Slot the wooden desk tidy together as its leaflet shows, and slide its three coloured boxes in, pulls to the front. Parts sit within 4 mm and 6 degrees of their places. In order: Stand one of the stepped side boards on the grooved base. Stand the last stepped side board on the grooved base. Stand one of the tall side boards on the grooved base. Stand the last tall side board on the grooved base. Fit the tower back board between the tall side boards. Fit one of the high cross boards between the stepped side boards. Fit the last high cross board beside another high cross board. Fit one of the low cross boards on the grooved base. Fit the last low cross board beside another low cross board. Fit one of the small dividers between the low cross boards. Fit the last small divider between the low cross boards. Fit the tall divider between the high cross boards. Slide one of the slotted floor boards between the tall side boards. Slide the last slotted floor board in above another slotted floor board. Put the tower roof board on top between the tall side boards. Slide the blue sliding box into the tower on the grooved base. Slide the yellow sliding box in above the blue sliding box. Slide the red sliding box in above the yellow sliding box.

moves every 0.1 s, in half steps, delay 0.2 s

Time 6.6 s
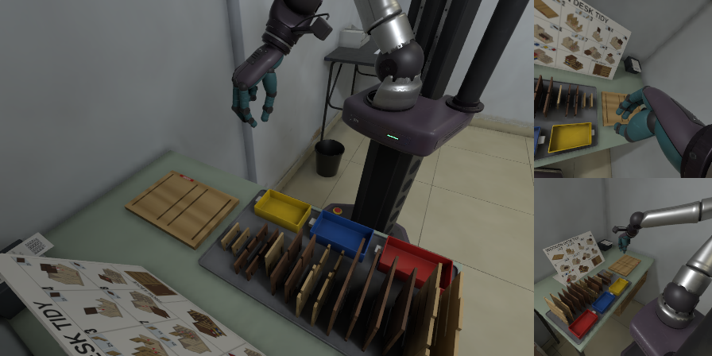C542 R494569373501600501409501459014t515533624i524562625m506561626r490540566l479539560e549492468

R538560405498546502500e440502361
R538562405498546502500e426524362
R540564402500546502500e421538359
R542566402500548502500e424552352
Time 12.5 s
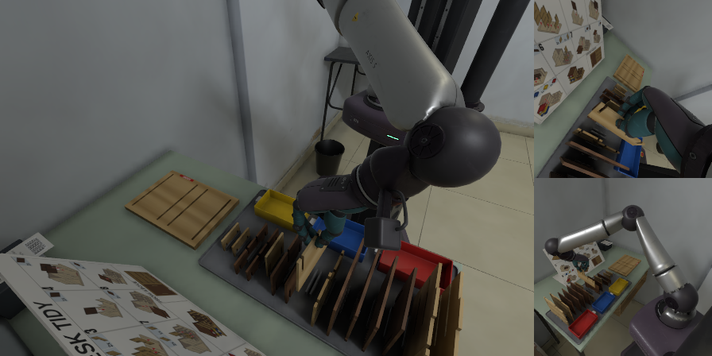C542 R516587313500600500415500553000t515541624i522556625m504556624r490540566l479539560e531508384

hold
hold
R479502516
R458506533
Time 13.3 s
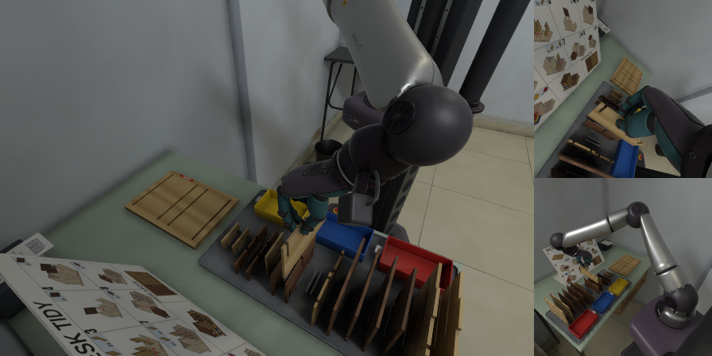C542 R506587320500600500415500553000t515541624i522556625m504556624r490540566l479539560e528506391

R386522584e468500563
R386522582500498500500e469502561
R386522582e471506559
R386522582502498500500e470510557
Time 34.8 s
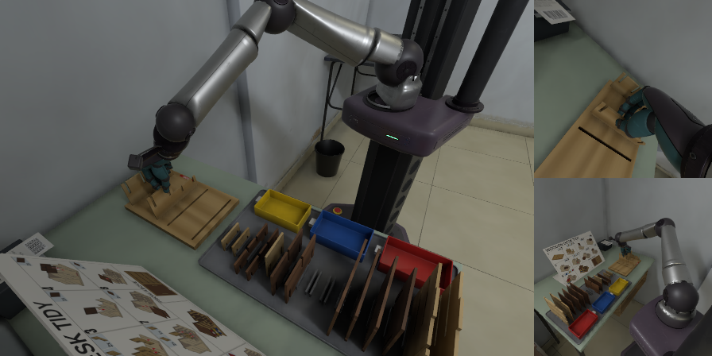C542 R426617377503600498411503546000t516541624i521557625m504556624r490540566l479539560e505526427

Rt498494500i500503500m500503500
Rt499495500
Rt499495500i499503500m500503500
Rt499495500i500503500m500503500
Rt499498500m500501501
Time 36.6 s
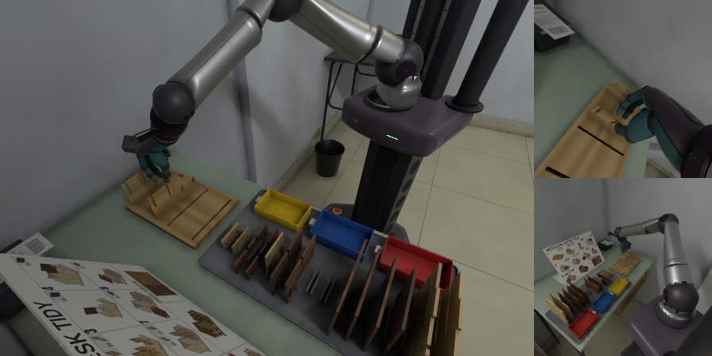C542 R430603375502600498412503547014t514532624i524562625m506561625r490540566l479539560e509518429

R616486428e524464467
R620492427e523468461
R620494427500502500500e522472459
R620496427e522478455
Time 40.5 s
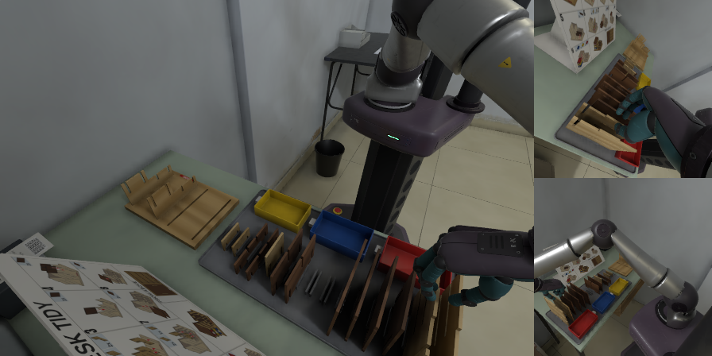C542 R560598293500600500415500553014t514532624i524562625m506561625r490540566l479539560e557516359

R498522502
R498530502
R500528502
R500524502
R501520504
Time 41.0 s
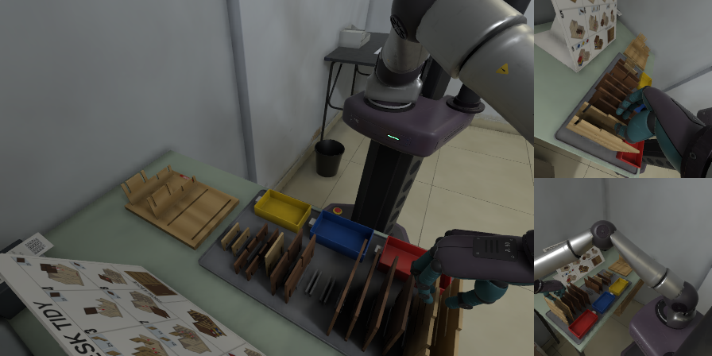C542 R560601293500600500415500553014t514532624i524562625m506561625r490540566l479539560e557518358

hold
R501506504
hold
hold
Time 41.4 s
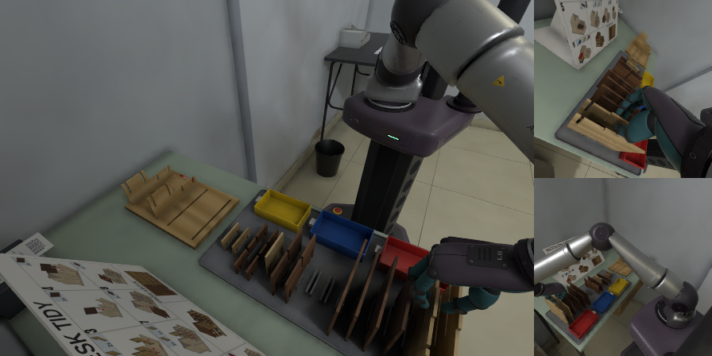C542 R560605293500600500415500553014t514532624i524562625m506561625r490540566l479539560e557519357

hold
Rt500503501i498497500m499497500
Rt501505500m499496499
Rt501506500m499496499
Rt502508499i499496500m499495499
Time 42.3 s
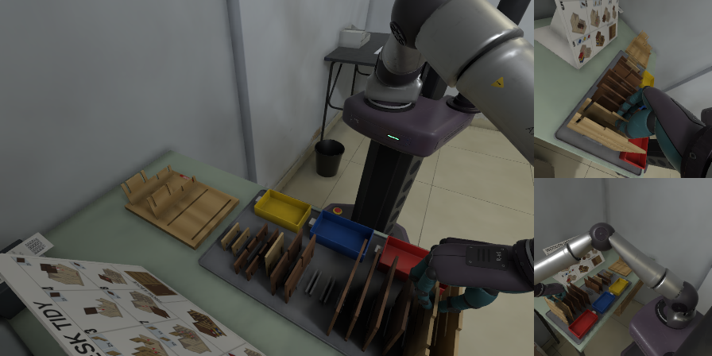C542 R560605293500600500415500553001t516539625i521556625m504556624r490540566l479539560e557519357

Rt501512496i500494498
Rt501513495m501494497
Rt501514495
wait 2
R498478502
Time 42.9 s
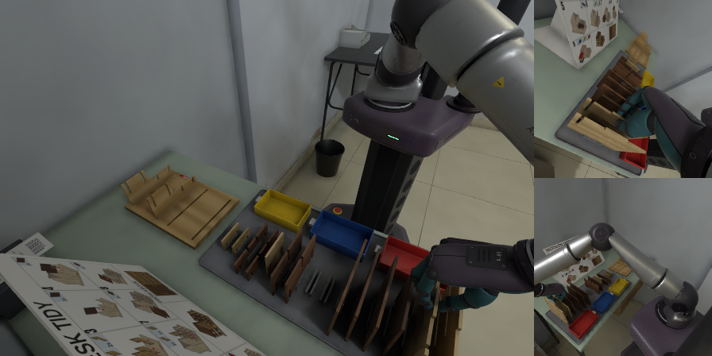C542 R560605293500600500415500553000t516540624i522556625m504555624r490540566l479539560e557519357

R498454502
R500418502e503472518
R501390504e517456523
R501374504e528446527
R501366504e540440529
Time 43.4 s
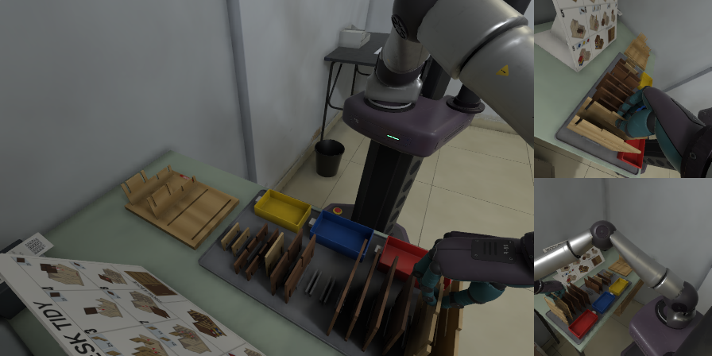C542 R560599293500600500415500553000t516540624i522556625m504555624r490540566l479539560e557516359

R501364504e544444528
R501368504e543452524
R501384504e542464518
R501410504e533476512
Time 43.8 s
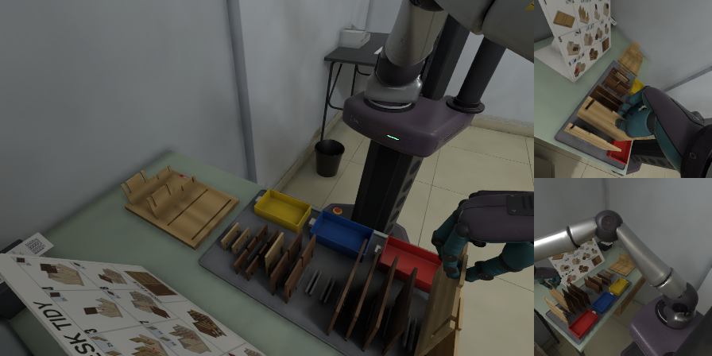C542 R560575293500600500415500553000t516540624i522556625m504555624r490540566l479539560e564505365

R501444504
hold
hold
hold
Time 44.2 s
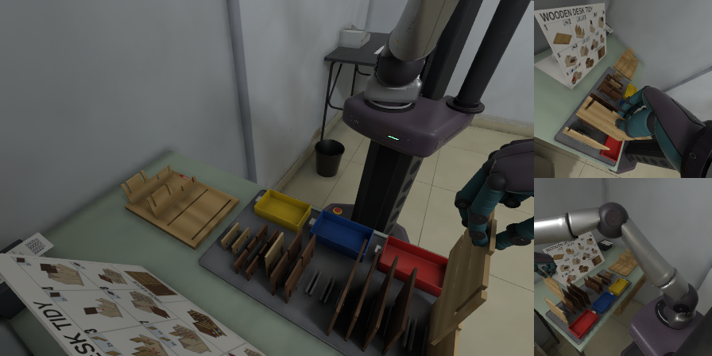C542 R560562293500600500415500553000t516540624i522556625m504555624r490540566l479539560e568501367

R500496502
hold
hold
R501498504
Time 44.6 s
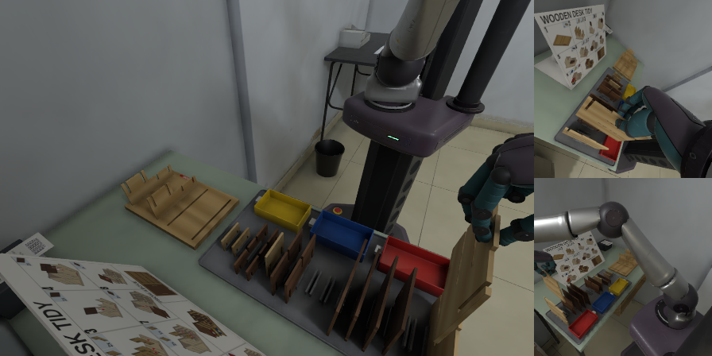C542 R560561293500600500415500553000t516540624i522556625m504555624r490540566l479539560e568501367

R490502512
R470506524
R443514542
R416520559502500500500
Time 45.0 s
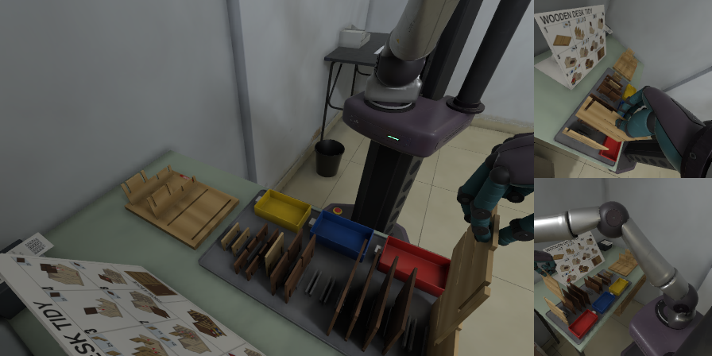C542 R558562294500600500415500553000t516540624i522556625m504555624r490540566l479539560e567500368

R398526573
R390528581e450464565
R386530582500498500500
R386530582
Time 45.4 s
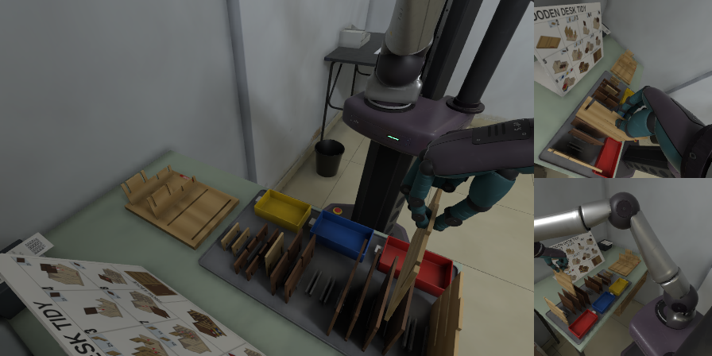C542 R543566304500600501415500553000t516540624i522556625m504555624r490540566l479539560e561494377

R386530582502498500500
R388530581
R388530581e467486551
R386530582e467490549
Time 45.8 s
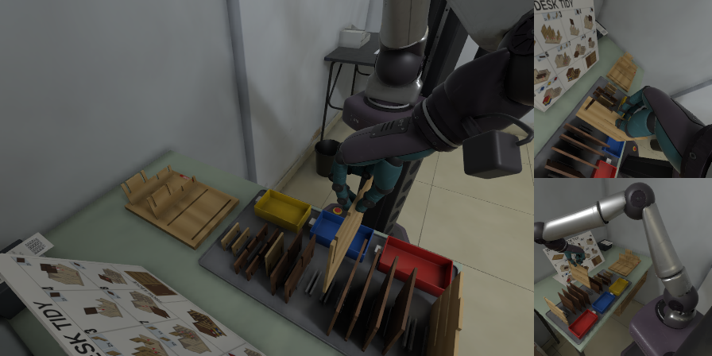C542 R524571317501600501415500552000t516540624i522556625m504555624r490540566l479539560e554490387

R386530582500498500500
R386530582
R386528582
R386530582500498502500
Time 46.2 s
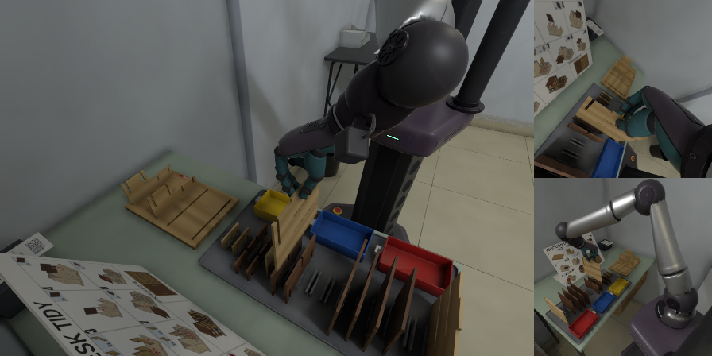C542 R505577330501600502414500552000t516540624i522556625m504555624r490540566l479539560e549488396

R386530582e464506534
R386530582502498500500
R386530582
R386530582
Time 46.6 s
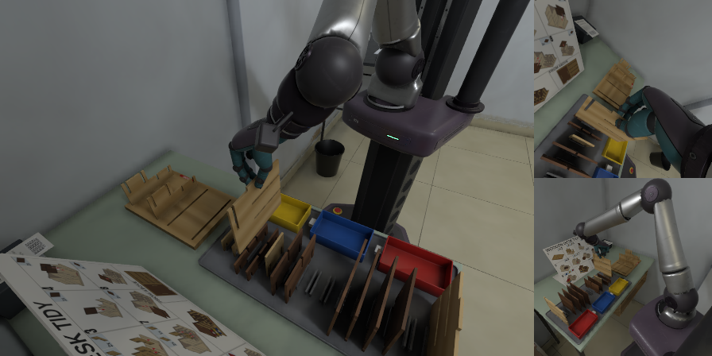C542 R486582343501600502414500551000t516540624i522556625m504555624r490540566l479539560e544489401

R388530581
R386530582500498502500
R386530582e450526526
R386532582e446532527
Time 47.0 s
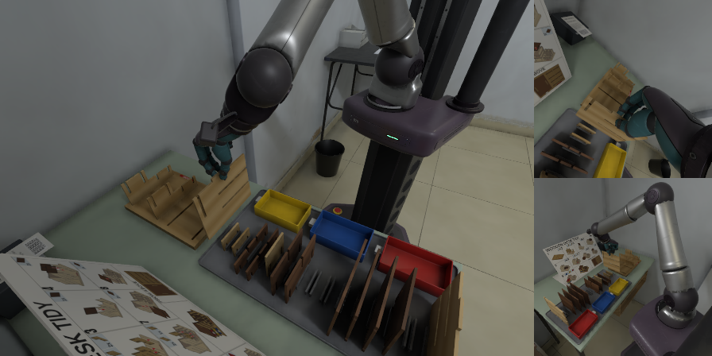C542 R468587356501600503414500550000t516540624i522556625m504555624r490540566l479539560e538491405

R388530581e444536527
R389532579502498500500e445538523
R402534570e449540520
R420538559
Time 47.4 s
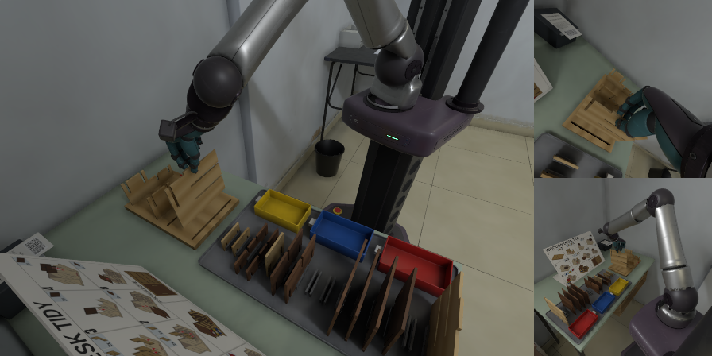C542 R449592369501600503413500550000t516540624i522556625m504555624r490540566l479539560e529497410

R447534539
R472522524
hold
R499502504
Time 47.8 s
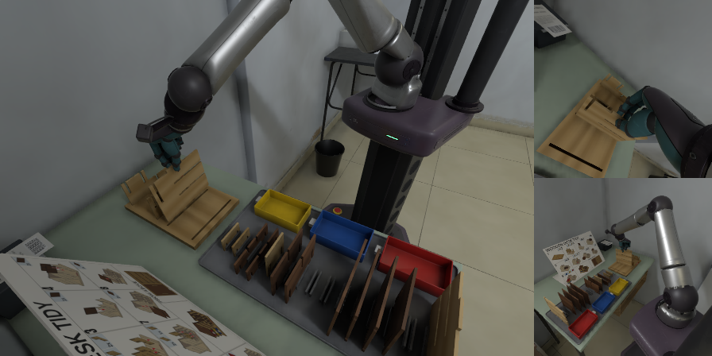C542 R438598376502600504413500549000t516540624i522556625m504555624r490540566l479539560e523502411

hold
hold
hold
hold
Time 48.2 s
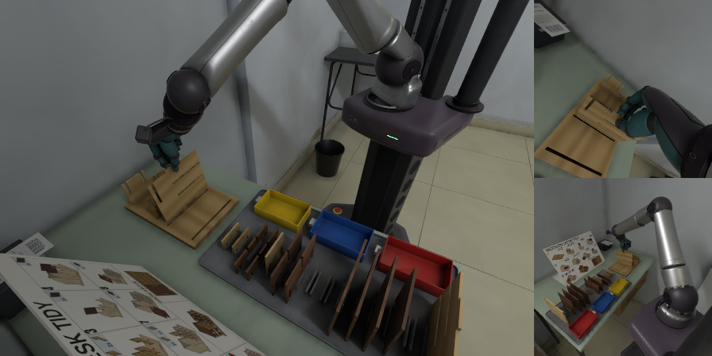C542 R437599377501600504413499549000t516540624i522556625m504555624r490540566l479539560e522502411

R504498499
hold
hold
R502498500
hold
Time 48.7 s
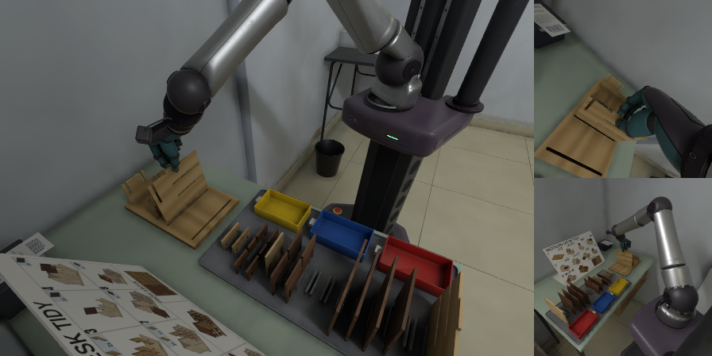C542 R438599377501600504413499549000t516540624i522556625m504555624r490540566l479539560e523502411

hold
R500504502500498502500
R500508502
R502510502
R502508500
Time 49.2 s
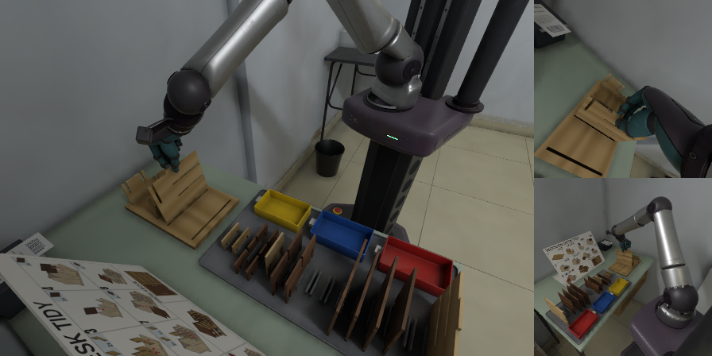C542 R437599377501600504413499548000t516540624i522556625m504555624r490540566l479539560e522502411

hold
R502502500
R504500499
hold
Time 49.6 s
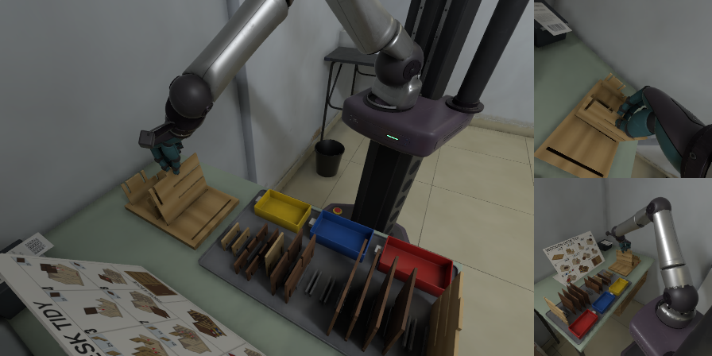C542 R438601376501600504412498548000t516540624i522556625m504555624r490540566l479539560e522503411

R506500499
hold
hold
R502500502
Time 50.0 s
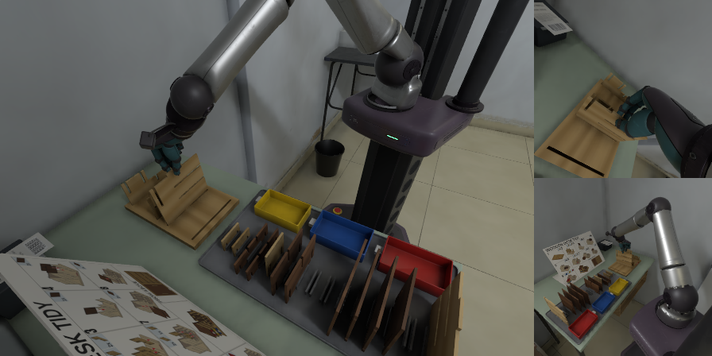C542 R438601376501600504412498548000t516540624i522556625m504555624r490540566l479539560e522503410

hold
R498502502
R498502502
R496504503498500500500
R501504504496500503500
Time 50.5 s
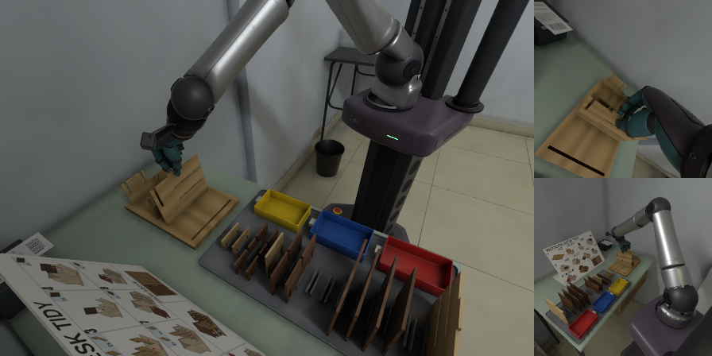C542 R438602376501600504412498548000t516540624i522556625m504555624r490540566l479539560e522503410

R504506507495500503500
R506508509493500504500
R506510509495500503500
R505508507
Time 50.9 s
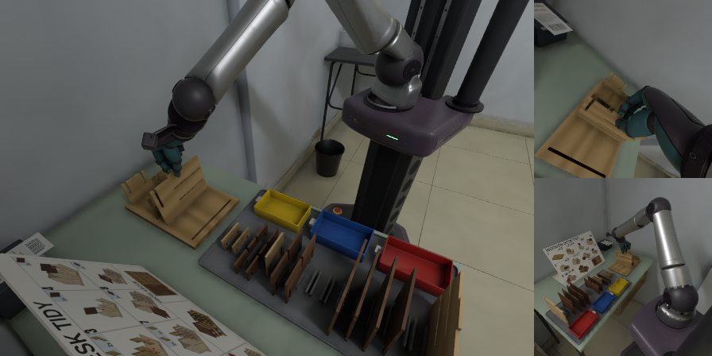C542 R438603377499600502412499548000t516540624i522556625m504555624r490540566l479539560e522503411

R505504505498500502500
hold
hold
hold
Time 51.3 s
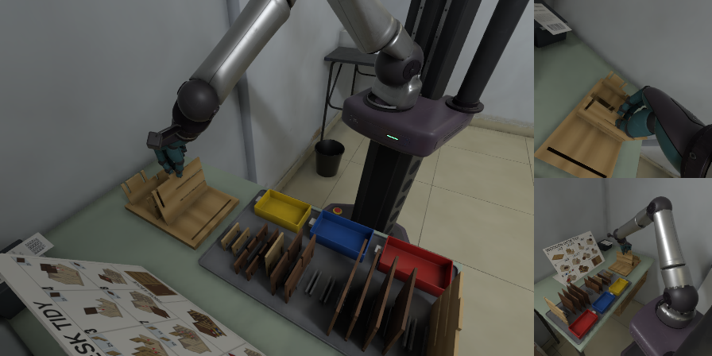C542 R438604377498600500413498548000t516540624i522556625m504555624r490540566l479539560e523502411

Rt498495500i500503500m500503500
Rt499496499
Ri499503500m501503500
Rt500497500i499503500m500503500
Rt499499501i500503500m500502501
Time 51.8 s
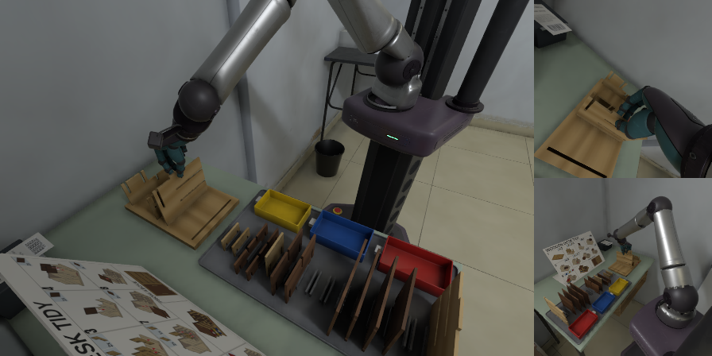C542 R438604377498600500412498548006t515537624i522558625m504558624r490540566l479539560e523502411

Ri500501500m499501501
hold
hold
hold
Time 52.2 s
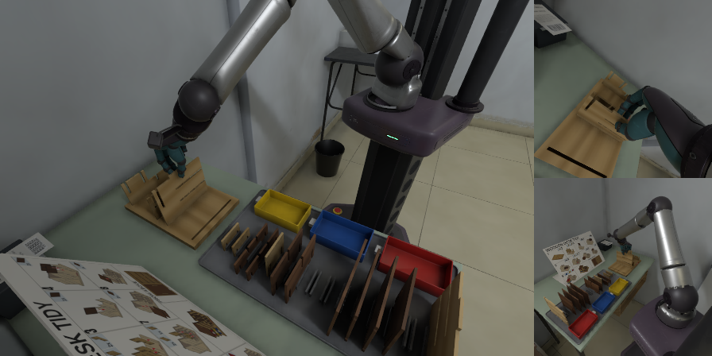C542 R438604377498600500412498548009t514536625i521561625m504560625r490540566l479539560e523502411

R500474502t501496500i503501500m502502500
R506450499
R529432482t501497500e529468511
R558436462
R586458442
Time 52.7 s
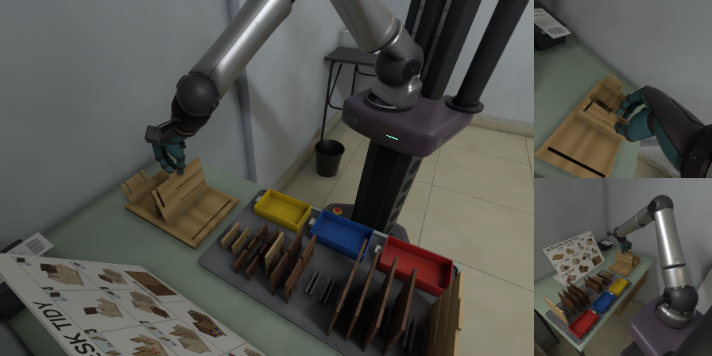C542 R439598377498600500412498548014t515532625i524562625m506562625r490540566l479539560e525499412

R605480430500502498500
R615494422
R619500421e538482466
R621502421e534486467
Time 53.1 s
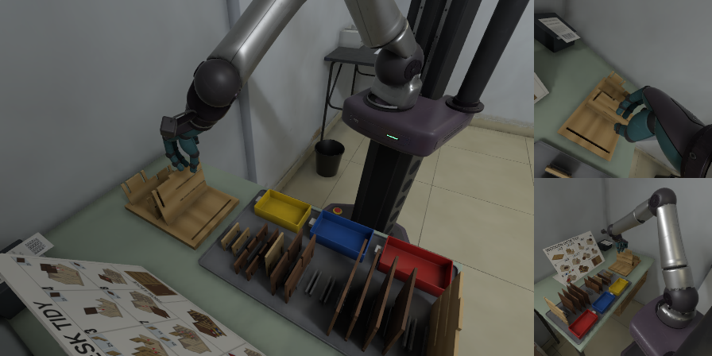C542 R455593366498600500413498549015t515532625i524562625m506562625r490540566l479539560e533493409

R621504421e530490466
R619504421500502498500
R619502421
R619504421
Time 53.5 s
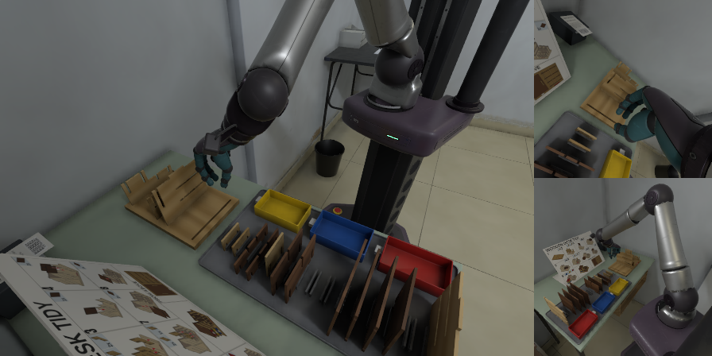C542 R472594354498600500413498549015t515532625i524562625m506562625r490540566l479539560e537492405

R619504420
R619504421500502500500e523510451
R619504421e521514449
R621502421500502498500e520516447
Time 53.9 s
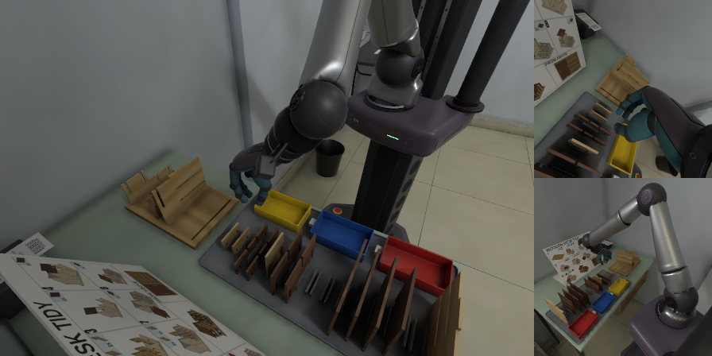C542 R491594341499600500413499550015t515532625i524562625m506562625r490540566l479539560e542491397

R619502421500502498500e523520442
R619502421e525522440
R619504421500502498500e526528436
R619504421e530530435
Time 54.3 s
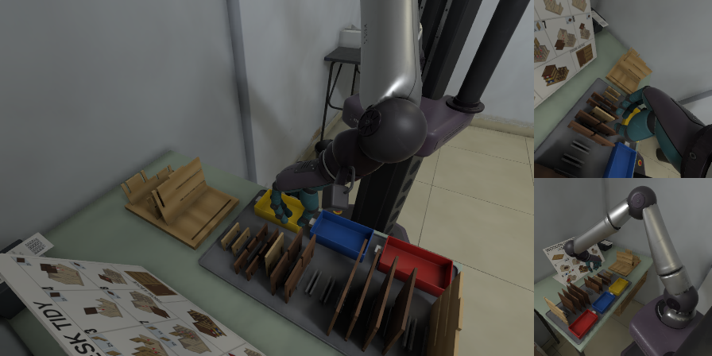C542 R513595325499600500414499551015t515532625i524562625m506562625r490540566l479539560e547494387

R619504421e534534432
R619504421500502498500e537538431
R619502421e541542429
R619502421e545546428
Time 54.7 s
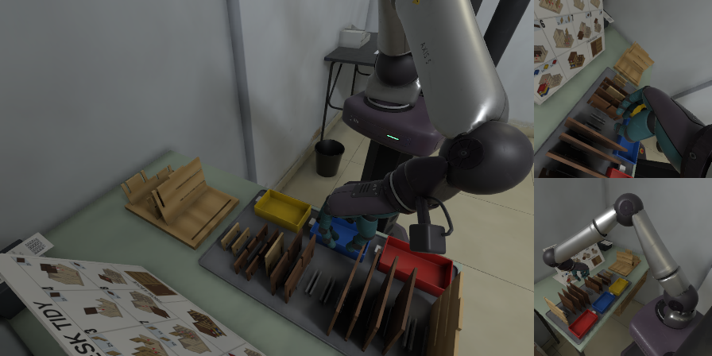C542 R533596312499600500415500552015t515532625i524562625m506562625r490540566l479539560e553499376

R619502423e551550429
R619504423500502500500e557556428
R616504424e562560431
R599508436e555558440
